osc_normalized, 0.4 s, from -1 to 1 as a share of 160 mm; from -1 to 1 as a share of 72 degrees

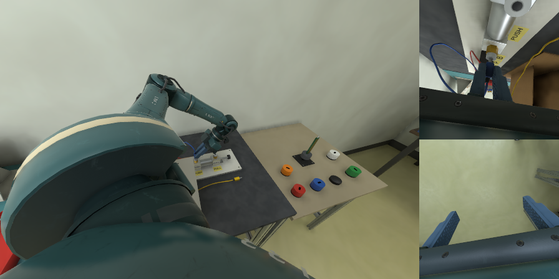R 275 -511 358, 0 0 -100, 0 100 0, 110. L 292 478 102, -67 23 -70, -32 -95 0, 13. Base. Head 55 41. Camera 78 69 586, 44 62 -65, 82 -57 0

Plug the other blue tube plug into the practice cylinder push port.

[0.000, 0.000, 0.000, 0.000, 0.000, 0.000, -1.00, 0.001, 0.000, -0.026, 0.000, 0.000, 0.000, 1.00, 0.000, 0.000, 0.000, 0.000, 0.000]
